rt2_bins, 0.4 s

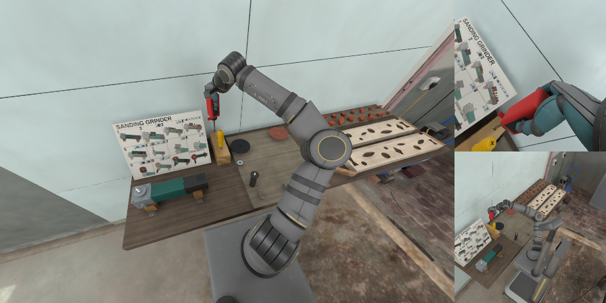R 553 52 335, 12 2 -99, 96 27 12, 36, tips 10 14 104, 17 62 105, 2 63 105. Base. Camera 15 138 675, 63 -17 -76, -27 -96 0

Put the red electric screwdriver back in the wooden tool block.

0 161 116 81 126 146 115 190 129 128 127 128 128 128 128 128 128 128 128 128
